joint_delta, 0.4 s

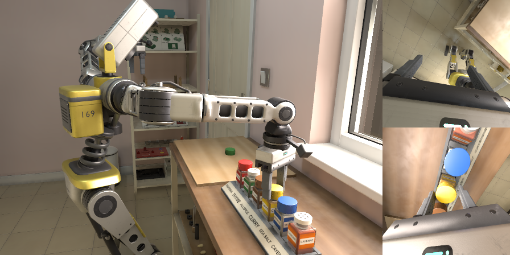R joints 69 110 -76 85 -83 85 -121, 229 -644 105, 1 0 -100, -99 -13 0, 54. L joints 159 59 -114 113 -44 111 -125, 280 259 360, 0 0 -100, 0 -100 0, 110. Torso joints 406. Base. Camera -340 -1083 452, 56 79 -25, 82 -58 0

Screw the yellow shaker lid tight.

R499500501500500500502463 B500500500
